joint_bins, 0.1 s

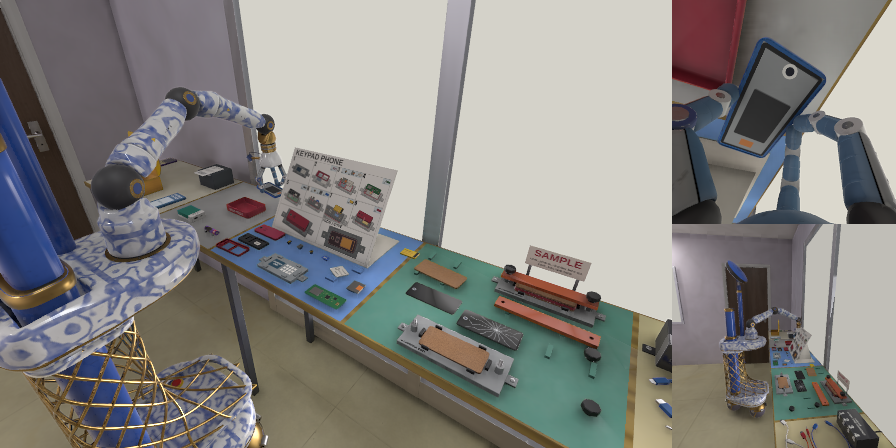R joints -24 59 -31 65 31 61 3, 661 81 79, 4 0 -100, 98 -20 4, 48, tips 0 -58 146, 6 17 140, -8 17 141. Torso joints 543. Base. Camera -285 -901 623, 71 51 -48, 57 -82 -3

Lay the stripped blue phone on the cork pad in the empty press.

122 116 127 146 126 123 126 59 128 128 128 128 128 128 128 128 128 128 128 128 128
